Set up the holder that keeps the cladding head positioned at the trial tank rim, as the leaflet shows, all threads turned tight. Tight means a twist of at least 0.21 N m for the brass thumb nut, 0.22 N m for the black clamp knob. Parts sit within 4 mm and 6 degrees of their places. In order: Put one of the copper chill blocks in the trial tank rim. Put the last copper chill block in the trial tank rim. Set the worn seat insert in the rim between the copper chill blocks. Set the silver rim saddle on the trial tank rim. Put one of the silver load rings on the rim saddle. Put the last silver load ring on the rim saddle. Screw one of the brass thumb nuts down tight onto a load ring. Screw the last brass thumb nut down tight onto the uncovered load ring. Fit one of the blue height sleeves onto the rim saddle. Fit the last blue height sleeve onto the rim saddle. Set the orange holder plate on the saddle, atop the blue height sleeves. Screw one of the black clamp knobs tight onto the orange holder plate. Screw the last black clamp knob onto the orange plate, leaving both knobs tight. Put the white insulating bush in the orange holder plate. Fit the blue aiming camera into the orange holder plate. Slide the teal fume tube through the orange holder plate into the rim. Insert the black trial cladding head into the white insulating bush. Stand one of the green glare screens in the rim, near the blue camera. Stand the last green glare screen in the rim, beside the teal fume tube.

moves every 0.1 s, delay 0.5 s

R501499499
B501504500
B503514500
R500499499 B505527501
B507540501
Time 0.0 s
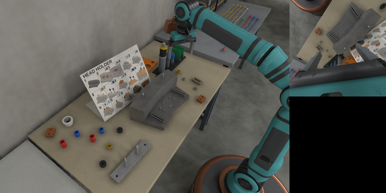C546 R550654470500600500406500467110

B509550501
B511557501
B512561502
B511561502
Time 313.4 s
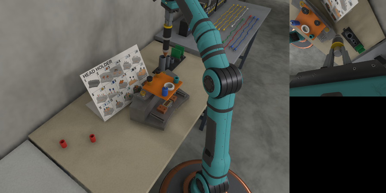C546 R537634512500600500459500591024

R503500427
R503506438
R502512452
R501514470500501500500
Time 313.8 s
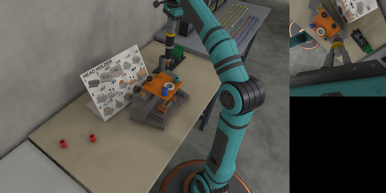C546 R538631485500600500459500591024

R501512485
R501506495
R501501498
hold
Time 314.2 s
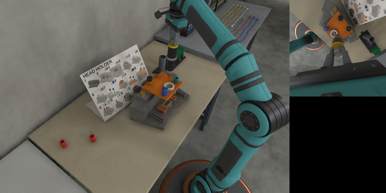C546 R539633461500600500459500591024

hold
hold
hold
R500501499
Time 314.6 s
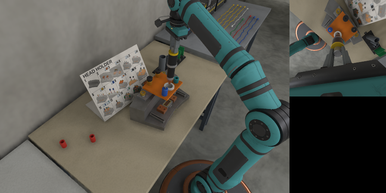C546 R539638456500600500460500592024

R500505498
R500508498
R501509498500500499500
R501512499
R500517499
R500521499
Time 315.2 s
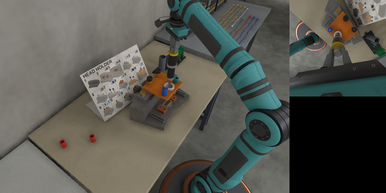C546 R539638456500600500460500592024

R501523499
R501524499
R501525499
R501525499
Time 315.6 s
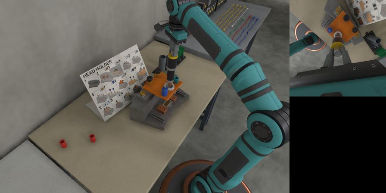C546 R539643456500600500460500592024

R501525499
R501524498
R501524498
R500523498
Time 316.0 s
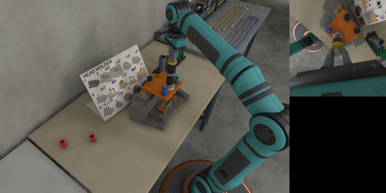C546 R539652456500600500460500592024

R501523499
R500518499
R501512499
R501505499
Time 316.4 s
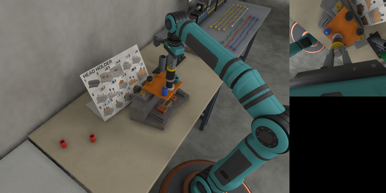C546 R539662456500600500460500592024

hold
hold
R500500499500500500511
hold
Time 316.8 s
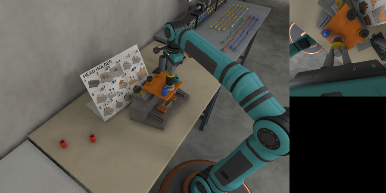C546 R539671456500600500460500592024

hold
hold
R501498499
R501493499
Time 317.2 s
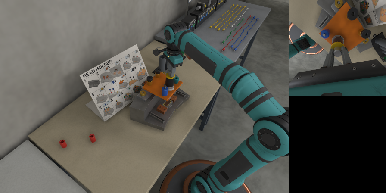C546 R539673456500600500460500592024

R501484500500499500500
R502471504500497499500
R504460511501494499500
R508459524501488498500
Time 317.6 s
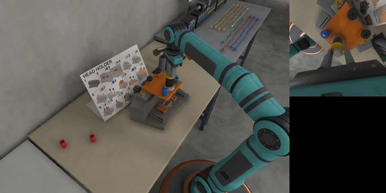C546 R539673456500600500460500592035

R512465537502482498497
R516481553503474496500
R520495565504468495500
R522509572505465495500
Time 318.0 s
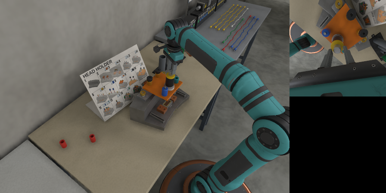C546 R539667457501600500458500591035

R522518575505464496494
R522523575506463497500
R522525576506463497497
R522525575507463497500
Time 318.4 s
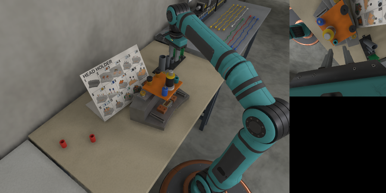C546 R543657470503600503438500579032

R521526575508464498500
R521526575508464499500
R520525575508463500500
R520525575507463501500
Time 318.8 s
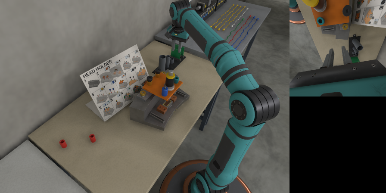C546 R550663496505599510411500545023

R519525575507463501500
R519526574507464502500
R518528573507464503500
R518531570507465503500
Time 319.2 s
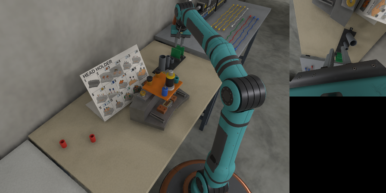C546 R557672522501598519400500503023

R517536567506466504500
R515542559505470504500
R512547549504475503500
R509548534503483502500
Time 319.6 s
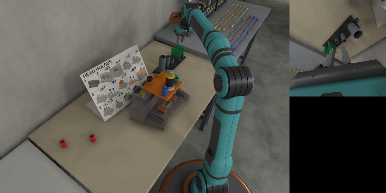C546 R563681548490597523408500460023

R505543521502489502500
R502533509
R500522503
R500512500
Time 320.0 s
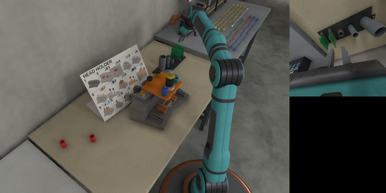C546 R569694570476595522430499428023

hold
hold
R499499499
hold
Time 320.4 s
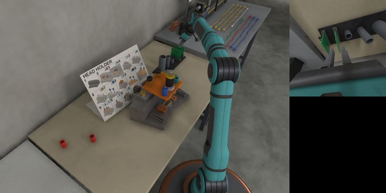C546 R571708578471594521441499420023

hold
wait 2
R498498498
hold
hold
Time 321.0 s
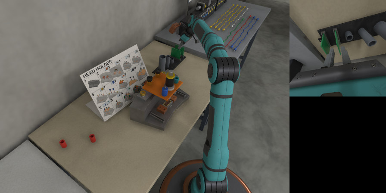C546 R571711578471593521440500420023

hold
R500498499
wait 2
R500504499500499499500
R500512499
R500520499
R500524499
R500521499
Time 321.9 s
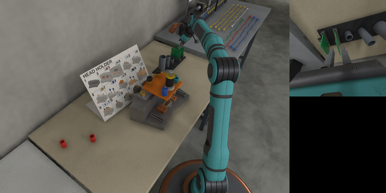C546 R571711578471593521440500420023

R499515499501499500500
R499507499
R499502498500500500478
R500499499500500500500
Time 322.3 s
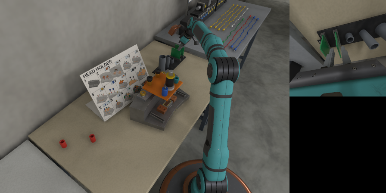C546 R571715578472594520441500419023

hold
hold
R499497499
R499491499
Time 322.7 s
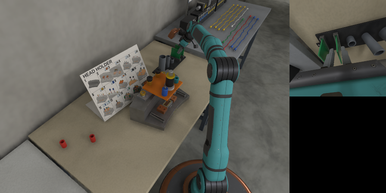C546 R571721578472594521442500419022

R499483499
R499470497
R499459494
R495447482
R491441468
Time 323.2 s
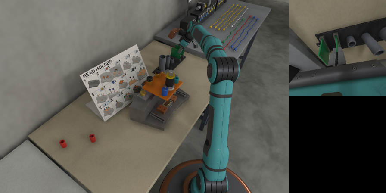C546 R571721578471594520442500419004

R486440452
R484445441
R482453434
R481458431
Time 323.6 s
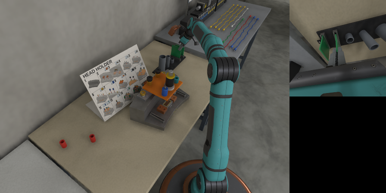C546 R571713578472594521442500419004

R480462428
R480464427
R479465426
R479466426
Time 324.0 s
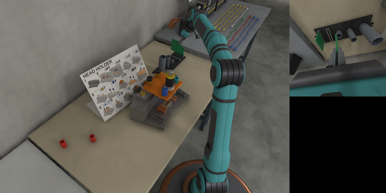C546 R567694564472594521442501419004

R479466426
R480466426
R480465426
R480466426
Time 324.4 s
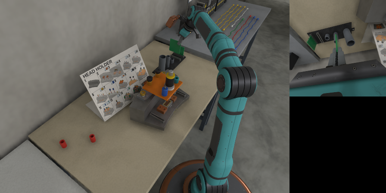C546 R560680540472594521442501419004

R480466426
R480466426
R480466426
R479466426
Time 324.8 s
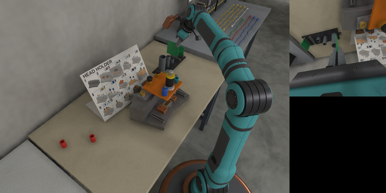C546 R553669515472594521442501419004

R480466427
R480466427
R479470425
R479476424
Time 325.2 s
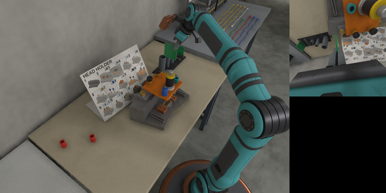C546 R546657490472594521442501419004

R480490425
R481505430
R484528440
R487548452
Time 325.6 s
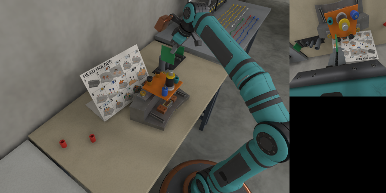C546 R539646464472594521442501419004

R491565468
R494574481
R497580491
R499581496
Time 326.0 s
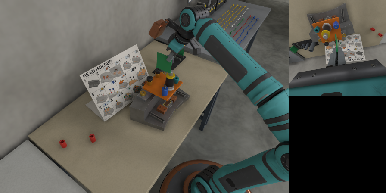C546 R532642439472594521442501419004

R500581498
R500578499
R500568499
R501556499
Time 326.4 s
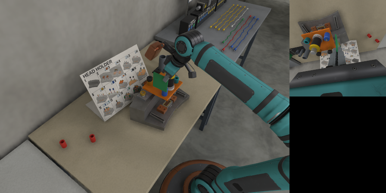C546 R528661426472594521442501419004

R501540499
R501526499
R500513499
R500506499
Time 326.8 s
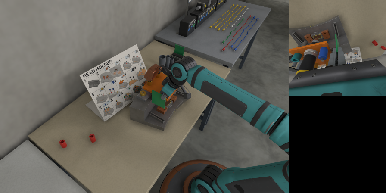C546 R528690425472594520442500419004

hold
hold
hold
hold
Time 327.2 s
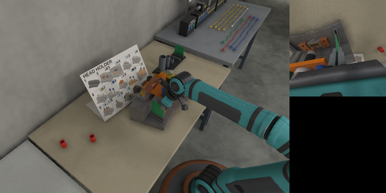C546 R528706425472594521442500419004

hold
hold
R501499500
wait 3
R500503499500501500500
R500507499
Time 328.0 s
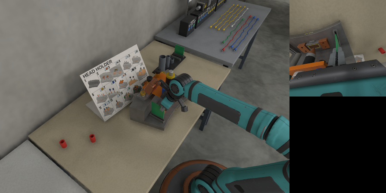C546 R528708425472594521442500419004

R501510499
R501510499
R501511499
R500512499
R500512500
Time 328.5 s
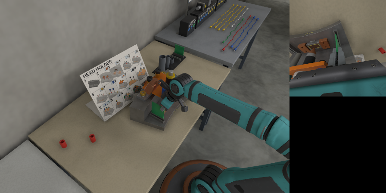C546 R528708425472594521442500419004

R500510500
hold
hold
hold
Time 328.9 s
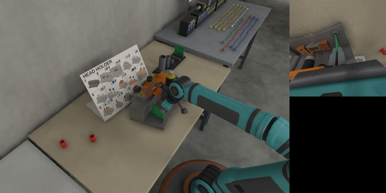C546 R528712425472594521441500419004

R500500500500500500511
hold
hold
hold
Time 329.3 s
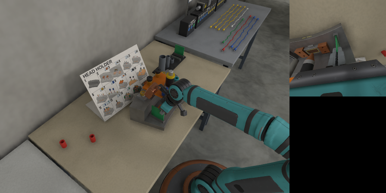C546 R528715425472594521441500419004

R500498499
R500492499
R500483499
R501465499
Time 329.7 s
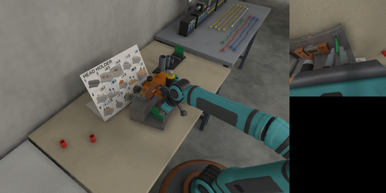C546 R528716425471594521441500419015

R501448499
R501432500
R501422502
R503418509
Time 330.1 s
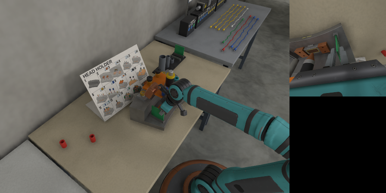C546 R528714425472594521441500419015

R505419518500501500500
R510428533
R514439547
R519458562500501500500
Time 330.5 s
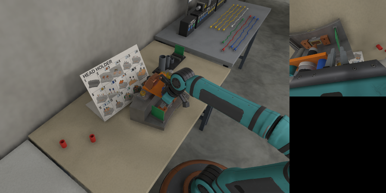C546 R529696425471594521441500419015

R522475572500502499503
R525493578
R526506580
R526514581501502500500
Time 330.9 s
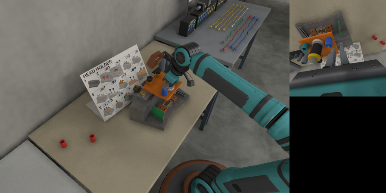C546 R531670433471593521441500420015

R526517580
R526518580501502500500
R526519580501502499503
R526519580
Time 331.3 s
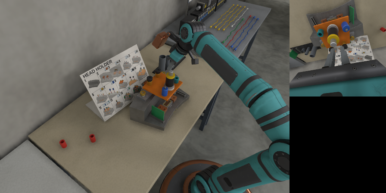C546 R538661457472594521440499420018

R526519579
R526519579500502500500
R526519580
R526519580501502500500
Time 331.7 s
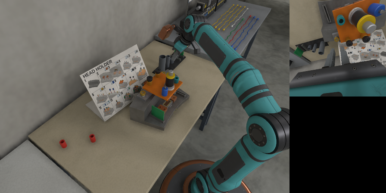C546 R546667484472594521438499421018

R525519579
R525518578501502500500
R525519578
R525519579
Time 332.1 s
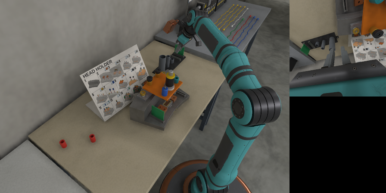C546 R555673511472594522437499422021

R525520578501502499500
R524523577
R523528574
R522536570501501500500
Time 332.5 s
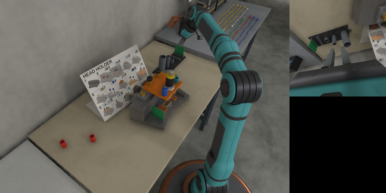C546 R564679539473594522436499424021

R519542562
R515546547501501500500
R510545532
R505536516
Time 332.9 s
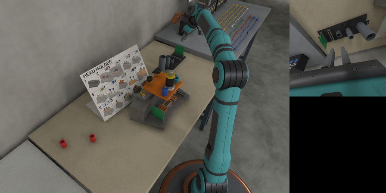C546 R572687566473594523434500425021

R501524506
R500513500
hold
hold
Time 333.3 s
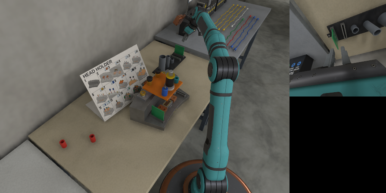C546 R579702587473594523434500425021

hold
hold
hold
R499498499
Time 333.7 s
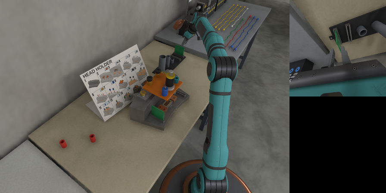C546 R580711589474594524433500425021

R498498499
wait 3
R499500498500497500500
R498503498500494500500
R498508498500492500500
R498512498500493500500
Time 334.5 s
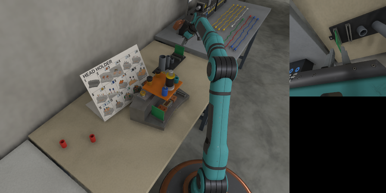C546 R579711590474594524433500425021

R499517498500495500500
R499520498
R500518498
R500512499
